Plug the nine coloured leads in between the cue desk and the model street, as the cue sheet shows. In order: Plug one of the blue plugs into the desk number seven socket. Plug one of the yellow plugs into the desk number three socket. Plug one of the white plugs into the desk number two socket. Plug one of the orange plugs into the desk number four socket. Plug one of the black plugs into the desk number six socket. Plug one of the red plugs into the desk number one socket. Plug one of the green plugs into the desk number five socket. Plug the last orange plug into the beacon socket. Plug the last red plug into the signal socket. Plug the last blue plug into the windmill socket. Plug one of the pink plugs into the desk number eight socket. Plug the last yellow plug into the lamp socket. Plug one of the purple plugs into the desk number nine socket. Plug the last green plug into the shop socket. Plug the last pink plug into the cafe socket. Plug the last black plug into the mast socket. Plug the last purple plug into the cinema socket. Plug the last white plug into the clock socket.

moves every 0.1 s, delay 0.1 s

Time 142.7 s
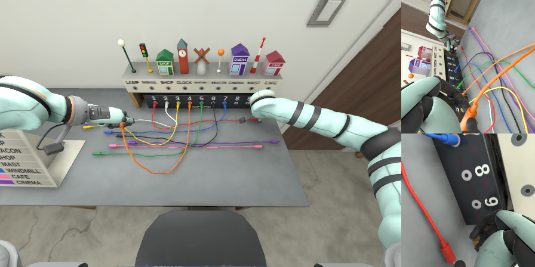C557 R566617349543590499501500600023t514515591i513564591m506536562e607567281 L443583314489593536404499474002t514473590i516454591m506462553e369530249 E500546

L554492525499514500500
L554495525500513500500
L554497526500512499500
L554499527500508499500
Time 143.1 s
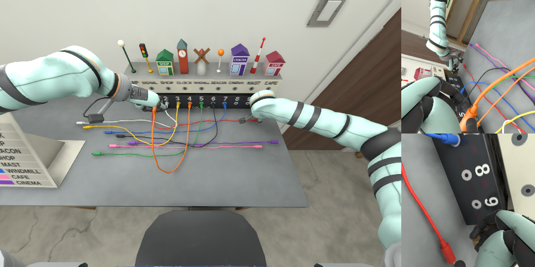C557 R566617349542591499501500600023t514515591i513564591m506536562e607567281 L467580326497593536400499495002t513473590i516454592m506462553e381540277 E500546

L553501528
L553503529t505484492
L552505529
L550508530
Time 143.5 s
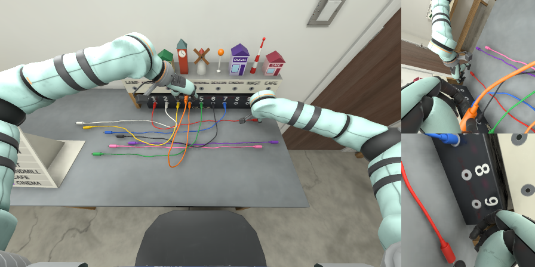C557 R566617349542591499501500600023t514515591i513564591m506536562e607567281 L491581338500594535400499503002t513473590i516454592m506462553e402545295 E500546

L548512531e554508519
L542519532
L534526531
L520527523
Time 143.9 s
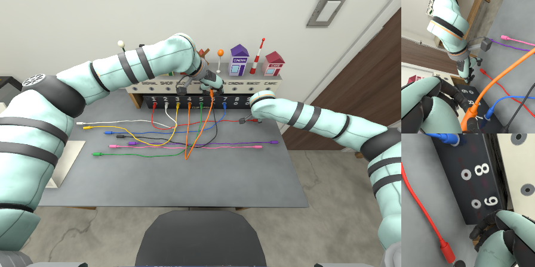C557 R566617349542591499501500600023t514515591i513564591m506536562e606567281 L513587352500594534400499503002t514473590i516454592m506462553e426549304 E500546

L507522514
L500513508
L497505505502499500500
L497500504t503487494i502512492m500500499
